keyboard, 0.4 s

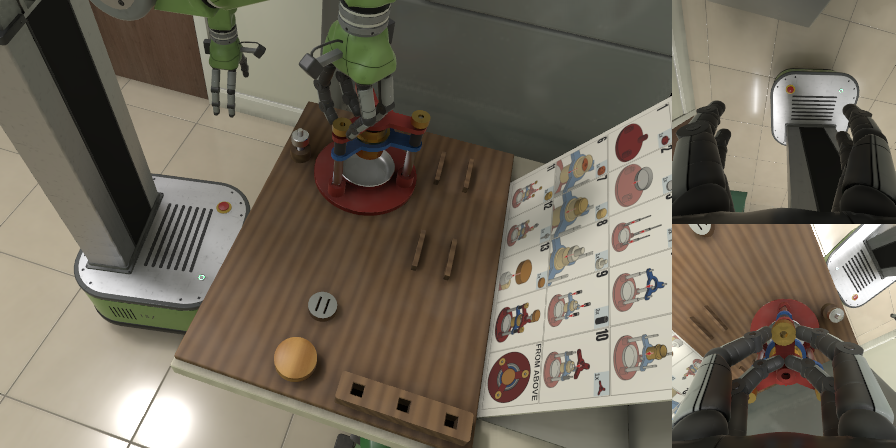R 52 494 540, 0 100 0, -67 0 74, 23, tips 19 -19 147, 18 19 147, -18 8 143, -18 -8 143. L -208 831 987, 0 100 0, -12 0 -99, 126, tips 18 74 147, 18 -74 147, -18 -74 147, -18 74 147. Base. Camera 1526, 5 81 58, 100 -6 0

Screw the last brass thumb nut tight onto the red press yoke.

R> d3 s16 e52 x15 thumb -1 2 0 index 0 -3 0 middle 0 -2 -1 ring 0 3 -1
